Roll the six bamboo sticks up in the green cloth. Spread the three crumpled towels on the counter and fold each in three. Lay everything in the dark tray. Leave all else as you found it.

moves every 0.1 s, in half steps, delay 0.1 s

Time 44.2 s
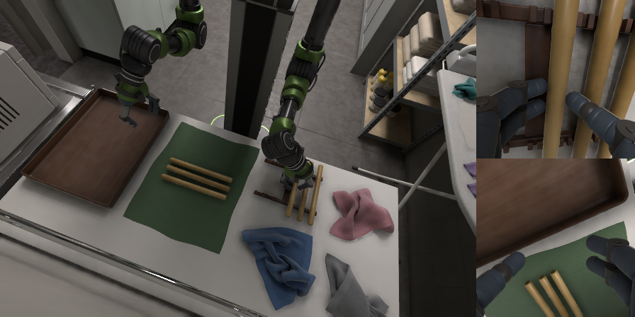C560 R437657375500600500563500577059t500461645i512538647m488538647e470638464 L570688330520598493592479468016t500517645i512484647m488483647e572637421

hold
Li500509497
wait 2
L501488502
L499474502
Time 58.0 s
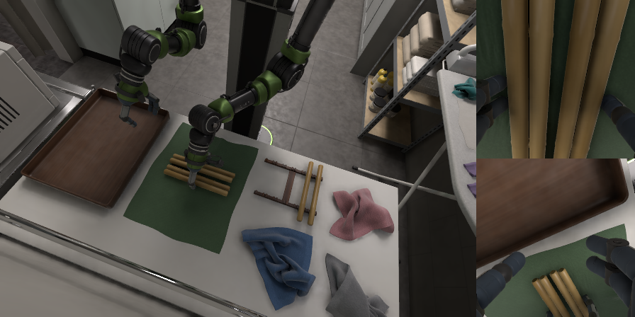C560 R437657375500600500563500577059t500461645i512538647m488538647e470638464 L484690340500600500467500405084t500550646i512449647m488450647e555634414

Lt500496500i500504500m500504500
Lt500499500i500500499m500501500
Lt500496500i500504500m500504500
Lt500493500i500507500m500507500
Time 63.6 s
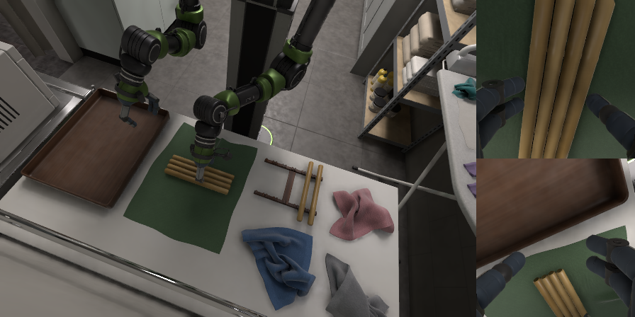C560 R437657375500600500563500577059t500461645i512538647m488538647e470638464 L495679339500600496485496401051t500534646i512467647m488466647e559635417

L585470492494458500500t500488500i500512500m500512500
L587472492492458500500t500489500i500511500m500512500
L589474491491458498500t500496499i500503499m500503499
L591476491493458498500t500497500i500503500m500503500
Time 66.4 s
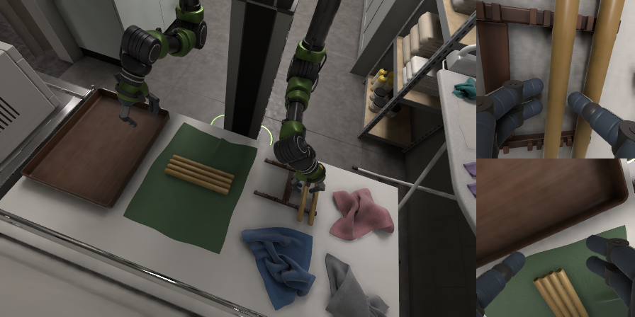C560 R437657375500600500563500577059t500461645i512538647m488538647e470638464 L579687328520598494592479468024t500521645i512480647m488480646e573637421

Lt500495500i500506500m500504500
hold
Lm500504500
Lt500501500i500501499m500504500
L501500502t500497499i500503499m500501500
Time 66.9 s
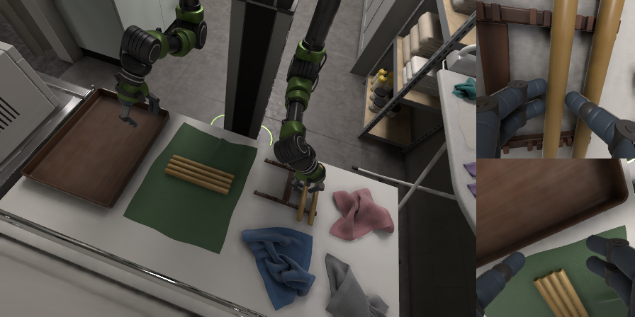C560 R437657375500600500563500577059t500461645i512538647m488538647e470638464 L579687328520598494592479468018t500519646i512483647m488484647e573637421

Lt500493497i500506497m500504498
Lt500488495i500509497m500506497
Lm500507497
hold
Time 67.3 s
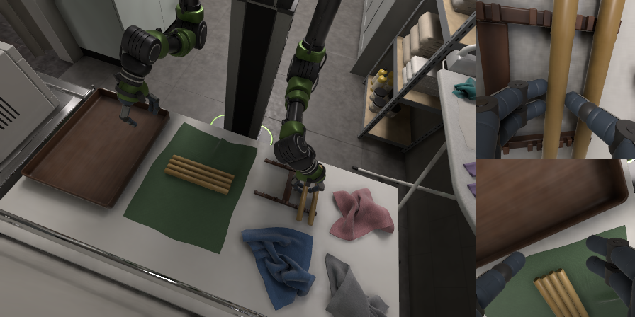C560 R437657375500600500563500577059t500461645i512538647m488538647e470638464 L579687328520598494592479468015t500516644i512484646m488484646e573637421

Lt500490497i500509497
hold
hold
L501488502
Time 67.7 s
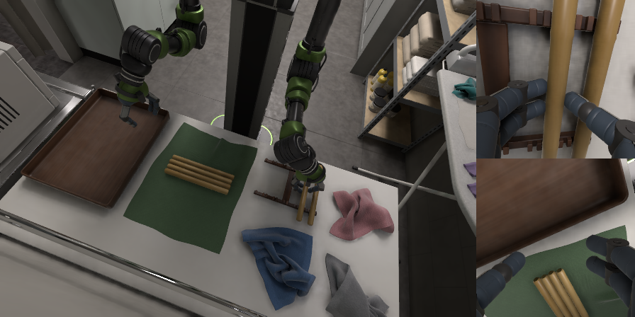C560 R437657375500600500563500577059t500461645i512538647m488538647e470638464 L579687328520598494592479468015t500516645i512484647m488484646e573637421

L499474502
L495450503498502501500
L485434504498506501500
L458436507498518501500
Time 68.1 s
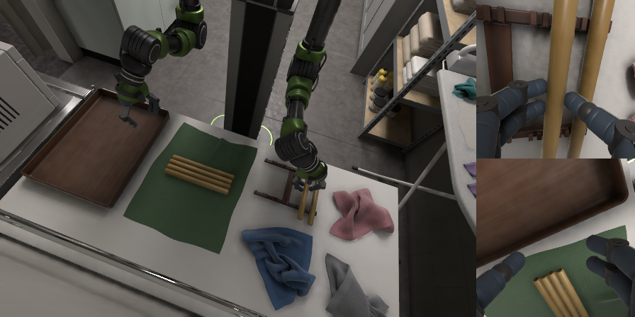C560 R437657375500600500563500577059t500461645i512538647m488538647e470638464 L578681328520598493592479467015t500516645i512484647m488484646e573637421

L430450510498528501500
L412466511498538501500
L407474510498540501500
L407480510499542502500
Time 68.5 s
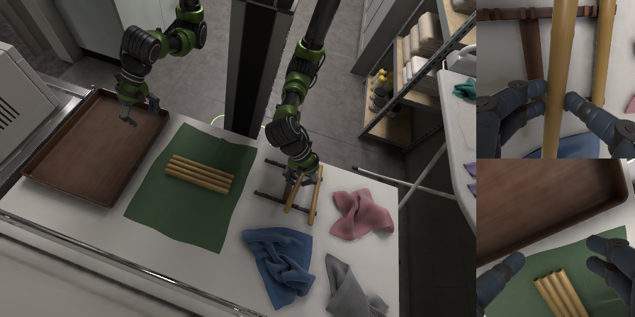C560 R437657375500600500563500577059t500461645i512538647m488538647e470638464 L563673329518598488582478447015t500516645i512484647m488484646e572638424

L408484512501540502500
L407488510500542500500
L407490510500540500500
L407490510498542501500
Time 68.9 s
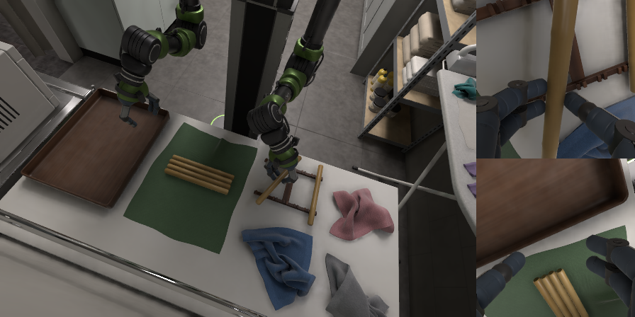C560 R437657375500600500563500577059t500461645i512538647m488538647e470638464 L548671330515598484568478430015t500516645i512484647m488484646e571638425

L409490509501540502500
L409494509501542502500
L409496509502540501500
L409498509504542499500
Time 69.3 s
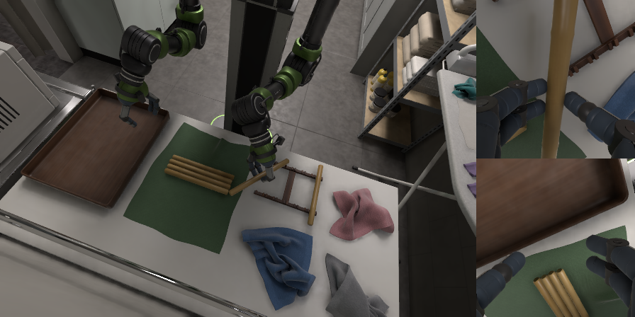C560 R437657375500600500563500577059t500461645i512538647m488538647e470638464 L530670332510598481546479414015t500516645i512484647m488484646e569637424

L411498507506540500500
L413500506508540500500
L415502506511540501500
L417502507511540501500
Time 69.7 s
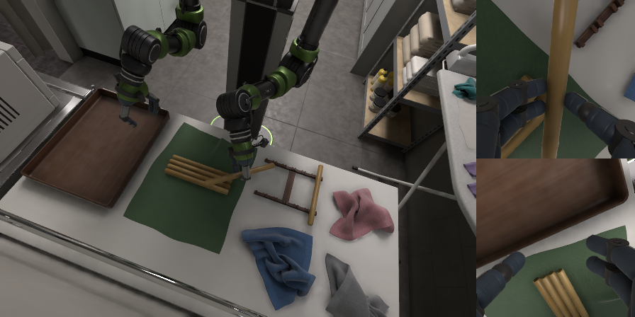C560 R437657375500600500563500577059t500461645i512538647m488538647e470638464 L516670333506599484526483405015t500516645i512484647m488484646e565637421

L419504507511540503500
L421504506511538503500
L421506506513538503500
L423506506513538503500
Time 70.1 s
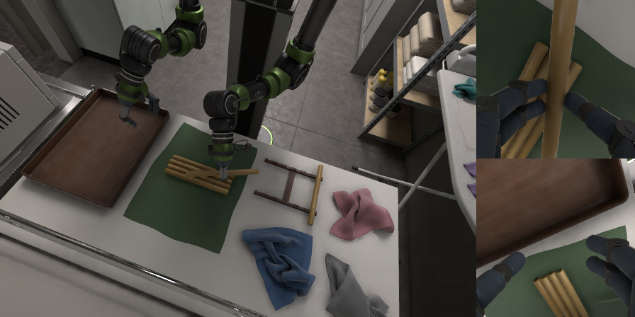C560 R437657375500600500563500577059t500461645i512538647m488538647e470638464 L499672334502600492500492400015t500516645i512484647m488484646e559635417

L425508505513540503500
L431512506511538503500
L437516506509536502500
L450524505507530502500
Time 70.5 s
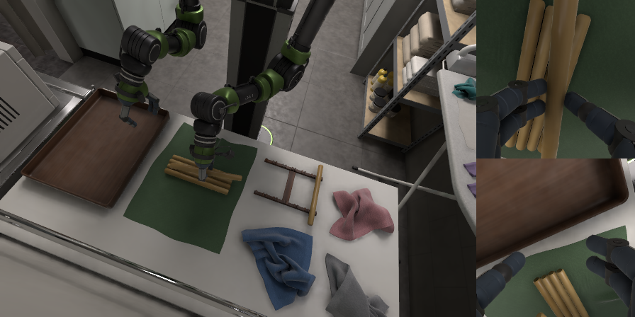C560 R437657375500600500563500577059t500461645i512538647m488538647e470638464 L488674335500600498480498402015t500516645i512484647m488484646e554633412

L462532504504524501500
L476538504502516501500
L488540503
L499532502
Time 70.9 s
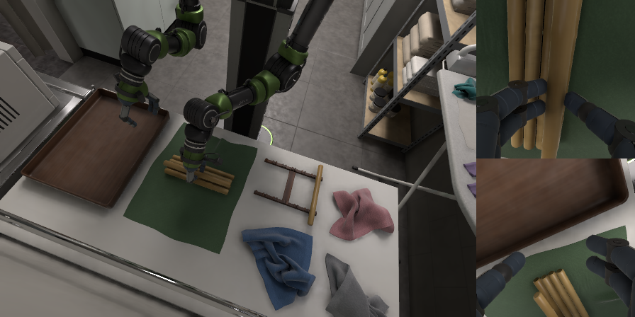C560 R437657375500600500563500577059t500461645i512538647m488538647e470638464 L483681335500600500468500405015t500516645i512484647m488484646e552632411

L501522502
L502512501
hold
hold
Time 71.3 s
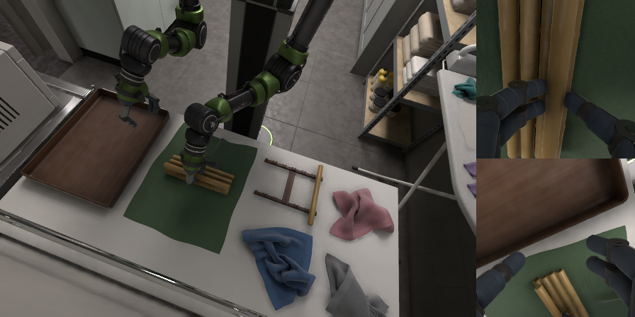C560 R437657375500600500563500577059t500461645i512538647m488538647e470638464 L483684335500600500468500405015t500516645i512484647m488484646e552632411

hold
L502498501500502500500
hold
L501502504
L501504504
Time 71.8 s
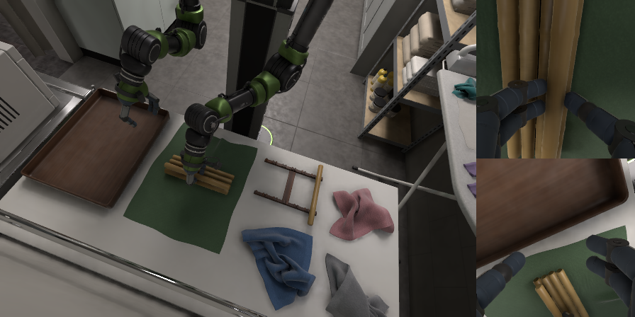C560 R437657375500600500563500577059t500461645i512538647m488538647e470638464 L483684335500600500467500405015t500516645i512484647m488484646e552632411

L501508504
L502506501
L502506501
hold
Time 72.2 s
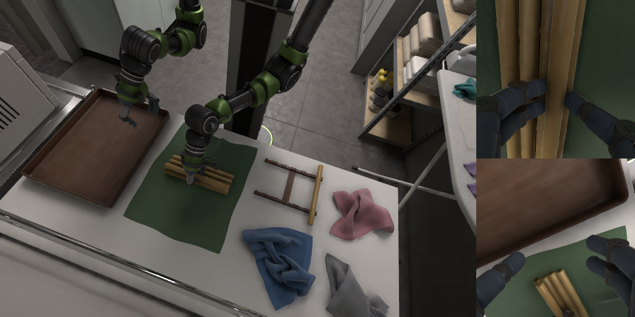C560 R437657375500600500563500577059t500461645i512538647m488538647e470638464 L483685335500600500467500405015t500516645i512484647m488484646e552632411

Lt500491497m500508497
hold
hold
hold
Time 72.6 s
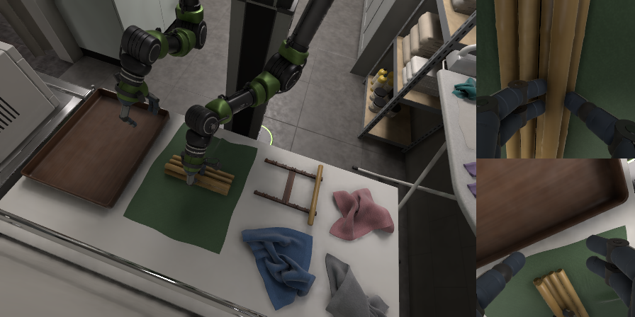C560 R437657375500600500563500577059t500461645i512538647m488538647e470638464 L483685335500600500467500405015t500516645i512484647m488484646e552632411

Lt500494498i500506498m500505498
Lt500499500i500501500m500501500
Lt500501500i500499500m500499500
Lt500502500i500498500m500498500
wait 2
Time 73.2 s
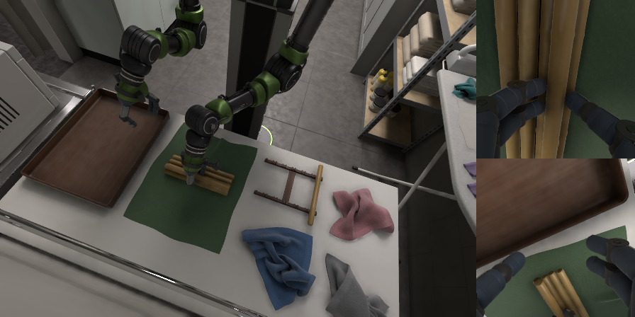C560 R437657375500600500563500577059t500461645i512538647m488538647e470638464 L483685335500600500467500405019t500519645i512482647m488482646e552632411

hold
hold
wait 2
L501494502t500501500i500499500
L501486502
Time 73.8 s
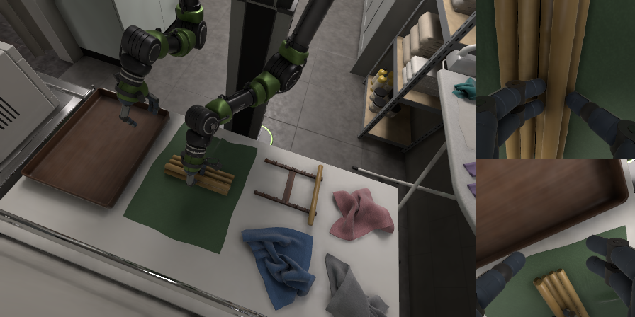C560 R437657375500600500563500577059t500461645i512538647m488538647e470638464 L483685335500600500467500405020t500519645i512482647m488482646e552632411

L502472501
L506462500i500498500
L520454499498496499500t500501500m500499500
L534452497498490499500i500499500
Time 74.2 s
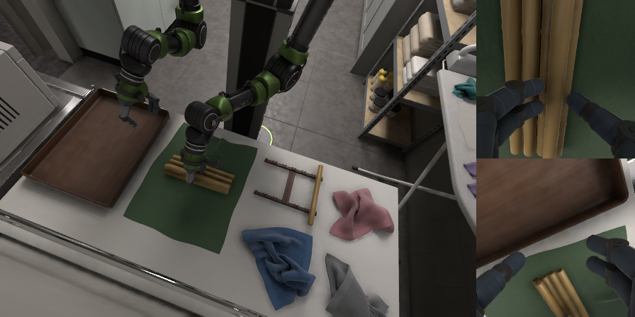C560 R437657375500600500563500577059t500461645i512538647m488538647e470638464 L484679335500600499468499405023t500520645i512480647m488481646e552632411

L554458494496480499500t500501500
L568468492496470501500t500501500m500499500
L581478493494464500500
L585482494494460500500
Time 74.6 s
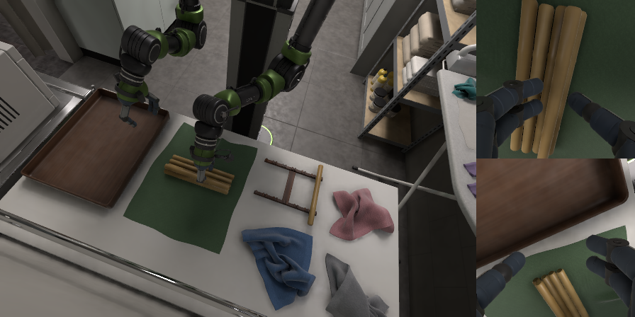C560 R437657375500600500563500577059t500461645i512538647m488538647e470638464 L496673334500600496486496401024t500521645i512480647m488480646e557634414

L585486494492458500500
L585488494492458500500
L587490494493458498500
L587490494493460498500
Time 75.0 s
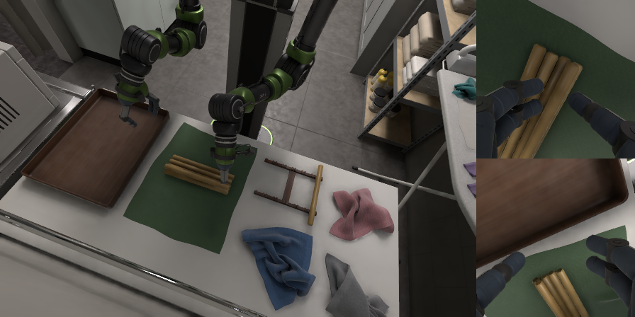C560 R437657375500600500563500577059t500461645i512538647m488538647e470638464 L511671332502600492511492401024t500521645i512480647m488480646e563636418

L589492493493458498500
L589494493493458498500
L591494493493458498500
L595494493493460498500
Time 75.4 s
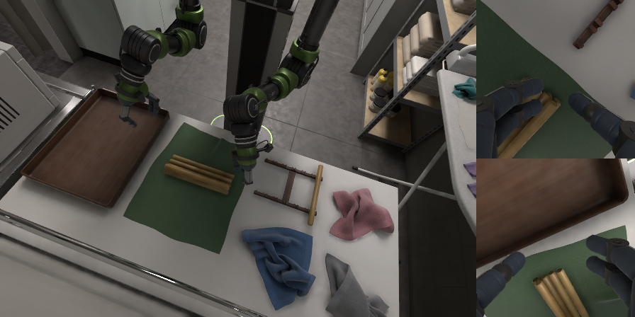C560 R437657375500600500563500577059t500461645i512538647m488538647e470638464 L525670331504599489533488406024t500521645i512480647m488480646e567637421

L599496492493460498500
L603498491495458497500
L608502492495458497500
L611506491495458497500
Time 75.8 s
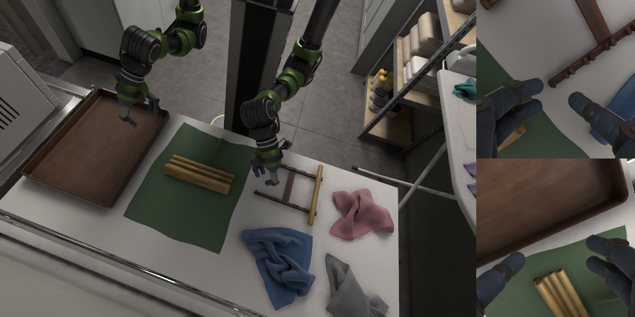C560 R437657375500600500563500577059t500461645i512538647m488538647e470638464 L546670329509599487558485420024t500521645i512480647m488480646e571638424

L613508491495458495500
L613512491497458495500
L613514491497458495500
L613516491497458497500
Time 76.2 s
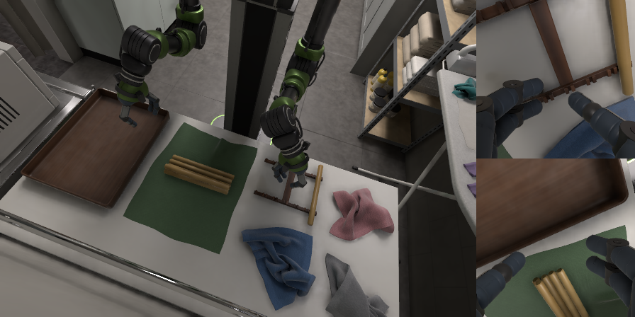C560 R437657375500600500563500577059t500461645i512538647m488538647e470638464 L563672327513598488574482435024t500521645i512480647m488480646e573638425

L610518492497458497500
L605524491499460496500
L591532491499462496500
L574538491499464496500
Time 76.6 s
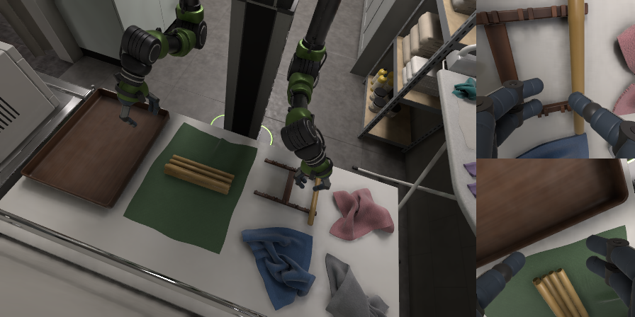C560 R437657375500600500563500577059t500461645i512538647m488538647e470638464 L582676325518598491587480456024t500521645i512480647m488480646e574637422

L546546494499472496500
L524550498499482498500
L508544500
L502532501
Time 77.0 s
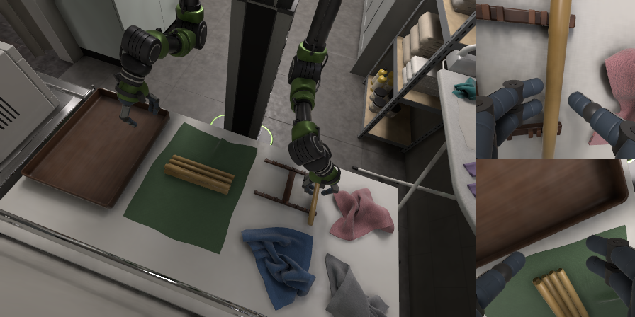C560 R437657375500600500563500577059t500461645i512538647m488538647e470638464 L588685324520598493592479468024t500521645i512480647m488480646e574637419

L501516502
hold
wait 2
Lt500496500i500505500m500504500
hold
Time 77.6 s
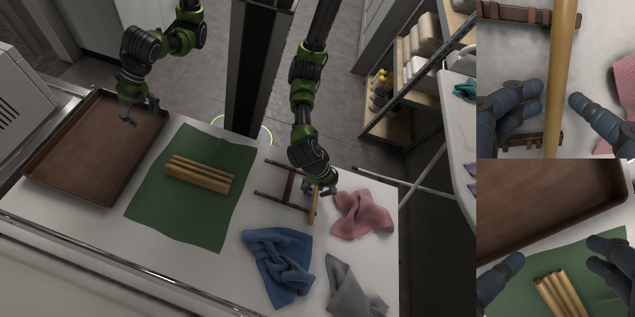C560 R437657375500600500563500577059t500461645i512538647m488538647e470638464 L588687324520598493592479468023t500521645i512480647m488480646e574637419

Lt500496500i500505500
Lt500496500i500506499m500504500
Lt500501500i500501499m500504500
Lt500499500i500501499m500499500
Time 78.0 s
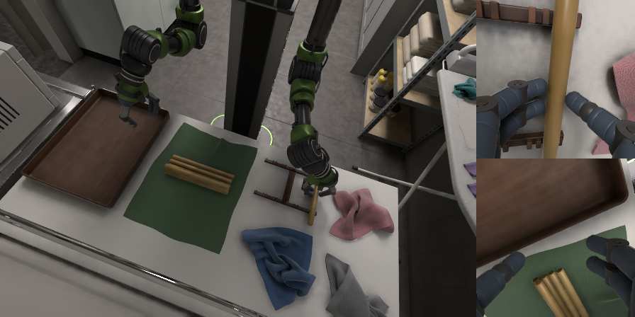C560 R437657375500600500563500577059t500461645i512538647m488538647e470638464 L588687324520598493592479468017t500518646i512484647m488484646e574637420

Lt500495498i500504499m500502499
Lt500490496i500507498m500504498
Lt500488495i500509497m500508497
Lt500490496
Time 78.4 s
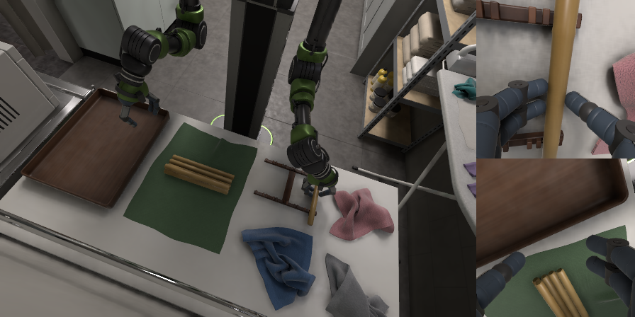C560 R437657375500600500563500577059t500461645i512538647m488538647e470638464 L588687324520598493592479468015t500516645i512484647m488484646e574637420

Lt500491497i500509497
hold
hold
hold
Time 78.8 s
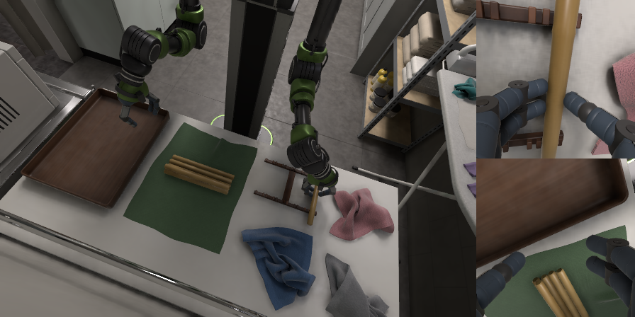C560 R437657375500600500563500577059t500461645i512538647m488538647e470638464 L588687324520598493592479468015t500516645i512485646m488484646e574637420

L501488502
L501474502
L495452503500502500500
L485436506500506500500
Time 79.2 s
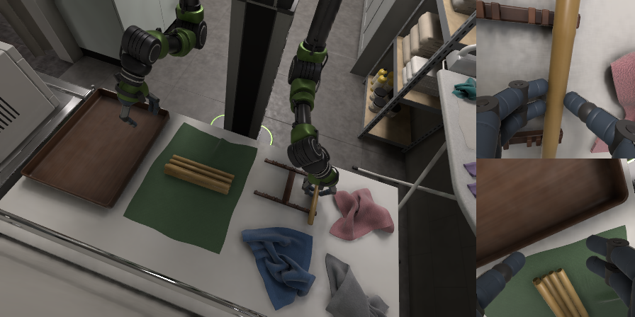C560 R437657375500600500563500577059t500461645i512538647m488538647e470638464 L588683324520598493592479468015t500516645i512485646m488484646e574637420

L456438512498516501500
L428450517498528501500
L407468523498538501500
L401476524500540500500
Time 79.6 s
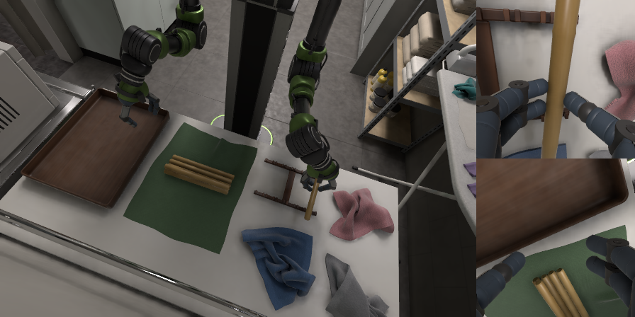C560 R437657375500600500563500577059t500461645i512538647m488538647e470638464 L580675326519598490588479458015t500516645i512485646m488484646e573638423

L401482524500540500500
L403486524500540500500
L405488523500542500500
L405490523501542502500
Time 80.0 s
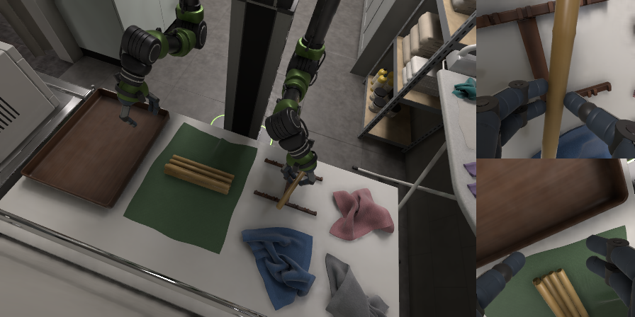C560 R437657375500600500563500577059t500461645i512538647m488538647e470638464 L562672330516598486575478437015t500516645i512485646m488484646e573638427

L405492523501542502500
L402492522501540502500
L403494524502540499500
L402496522502540499500
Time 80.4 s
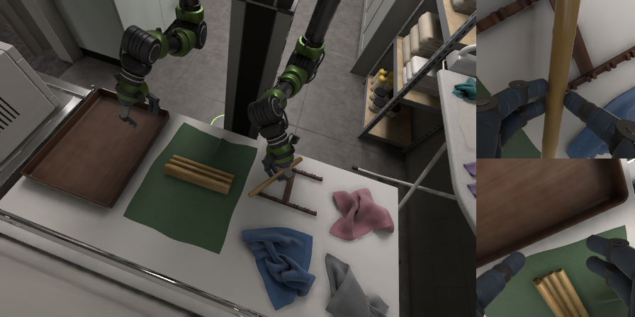C560 R437657375500600500563500577059t500461645i512538647m488538647e470638464 L543670334512598482554479419015t500516645i512485646m488484646e573638429

L404498521504540499500
L404500521504540501500
L406502521504540501500
L409504522507540502500
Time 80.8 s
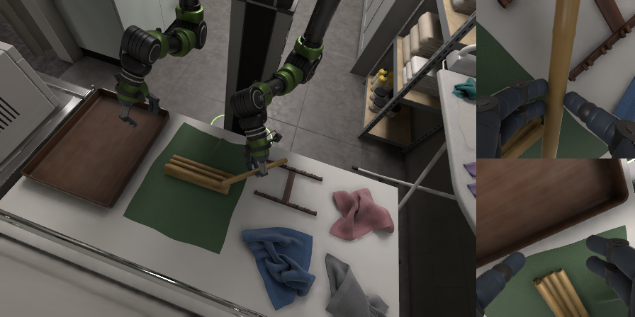C560 R437657375500600500563500577059t500461645i512538647m488538647e470638464 L528670337509598482535480409015t500516645i512485646m488484646e571638427

L410504520507540502500
L412504519507540502500
L414504519507542502500
L416506518507540502500
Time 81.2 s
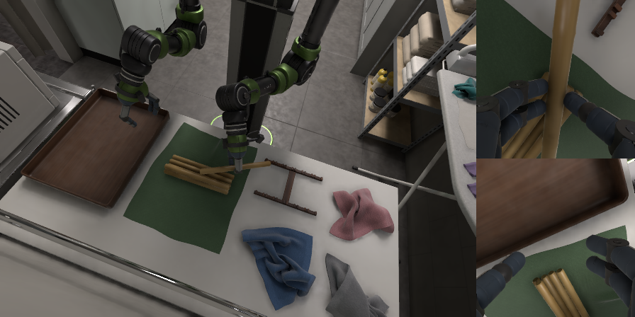C560 R437657375500600500563500577059t500461645i512538647m488538647e470638464 L511672340504599484512484402015t500516645i512485646m488484646e567637425

L418508518509540502500
L420510517507540502500
L425512516507538502500
L432516516505536503500
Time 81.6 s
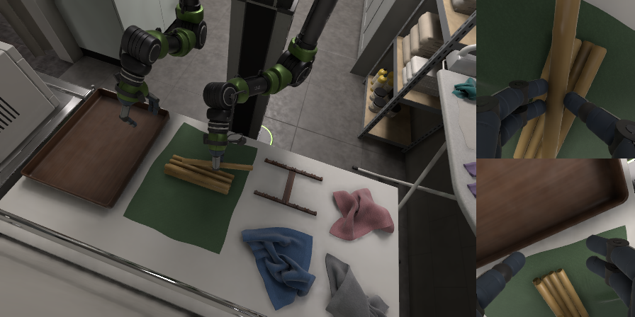C560 R437657375500600500563500577059t500461645i512538647m488538647e470638464 L495674343500599489485489402015t500516645i512485646m488484646e563637422

L445524512504530501500
L461532508502524501500
L479538506502516501500
L490538503501510502500
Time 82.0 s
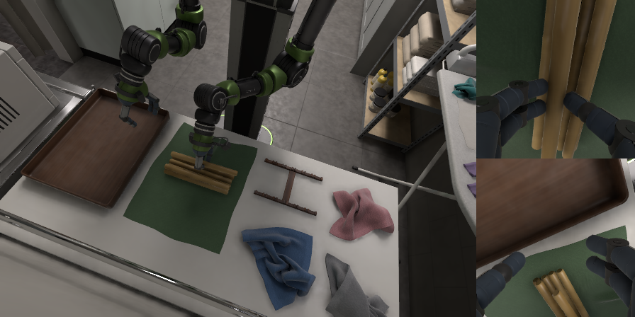C560 R437657375500600500563500577059t500461645i512538647m488538647e470638464 L486679345498600491469491405015t500516645i512485646m488484646e560636420

L499532502
L501524502
hold
hold
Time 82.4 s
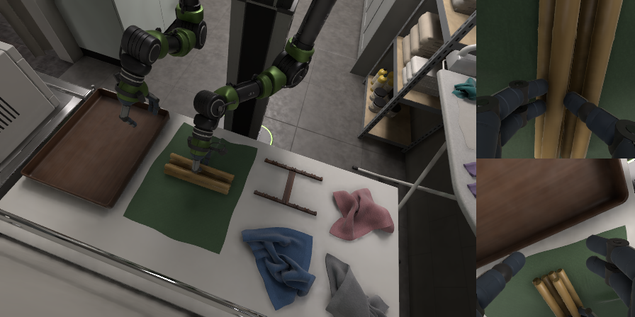C560 R437657375500600500563500577059t500461645i512538647m488538647e470638464 L486684345497600492467491406015t500516645i512485646m488484646e560636421

hold
Lm500509497
L502500501
L502502501
L502504499
L500504500
